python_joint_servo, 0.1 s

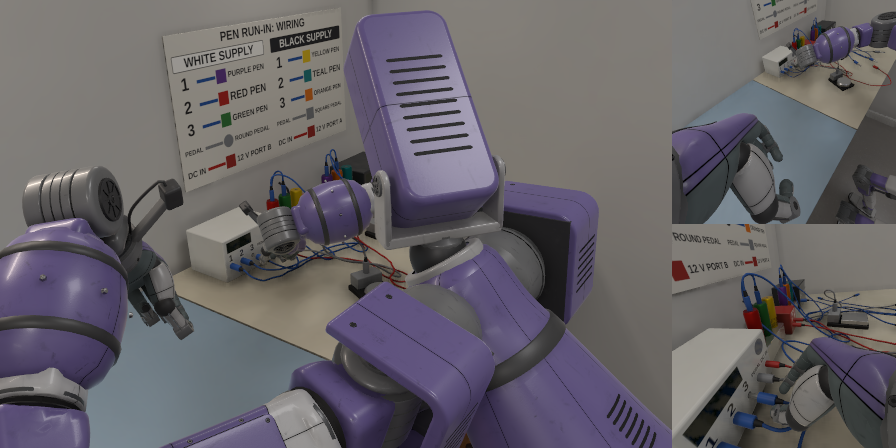R joints 123 40 -98 92 37 -94 160, 682 -268 843, 65 0 -76, -1 -100 -1, 7, tips 15 31 124, 15 63 125, 6 43 74, -10 40 66. L joints 142 82 -64 122 128 -95 30, 328 232 1052, -39 -19 -90, -82 52 25, 15, tips 17 -26 107, 17 -68 108, 6 -44 74, -10 -40 66. Torso joints 278. Base. Camera -209 622 1456, 57 -72 -40, -80 -60 -5
right.servo_j([2.155, 0.691, -1.717, 1.600, 0.651, -1.633, 2.796])
right.gripper.move(0.007)
right.move_thumb(0.015, 0.031, 0.124)
right.move_index(0.015, 0.063, 0.125)
right.move_middle(0.006, 0.043, 0.074)
right.move_ring(-0.010, 0.040, 0.066)
left.servo_j([2.486, 1.424, -1.119, 2.134, 2.230, -1.653, 0.524])
left.gripper.move(0.015)
left.move_thumb(0.017, -0.026, 0.107)
left.move_index(0.017, -0.068, 0.108)
left.move_middle(0.006, -0.044, 0.074)
left.move_ring(-0.010, -0.040, 0.066)
torso.move(0.278)
base.move(0.000, 0.000, 0.000)

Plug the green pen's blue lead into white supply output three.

right.servo_j([2.154, 0.691, -1.718, 1.599, 0.650, -1.632, 2.797])
right.gripper.move(0.003)
right.move_thumb(0.015, 0.034, 0.124)
right.move_index(0.015, 0.059, 0.125)
right.move_middle(0.006, 0.044, 0.073)
left.move_thumb(0.017, -0.025, 0.107)
